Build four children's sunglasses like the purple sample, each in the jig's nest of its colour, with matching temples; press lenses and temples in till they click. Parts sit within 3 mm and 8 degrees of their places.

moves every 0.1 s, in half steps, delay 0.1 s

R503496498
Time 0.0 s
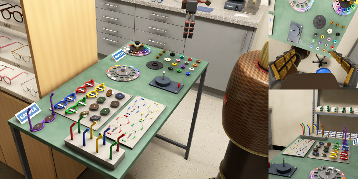C534 R569630585500600500514500599132e608482528

B502501500
B508503501
B515505503
B523508505
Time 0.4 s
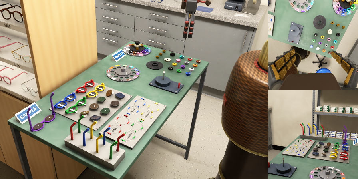C534 R566630584500600500514500599132e605482528

R495498497 B529510506
R498498497 B535512506
B538513506
B540514507
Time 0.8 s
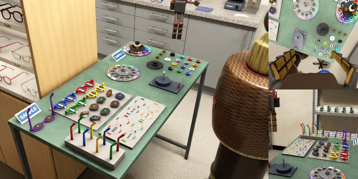C534 R549630579500600500512500599132e589482524

B539514507
B538513507
B534512506
B529510506
